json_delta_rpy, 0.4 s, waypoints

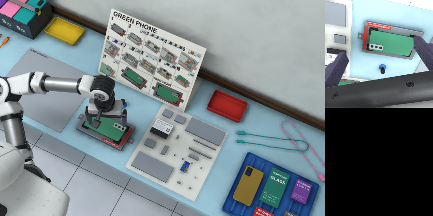R 585 -89 207, -1 0 -100, -41 91 1, 110. Base. Camera -30 -568 1627, 46 20 -86, 46 -89 4

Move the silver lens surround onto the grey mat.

{"arm": {"position": {"x": 74.3, "y": 0.5, "z": -35.4}, "rotation": {"roll": -0.3, "pitch": -0.2, "yaw": 33.3}, "grip": 0.43}}
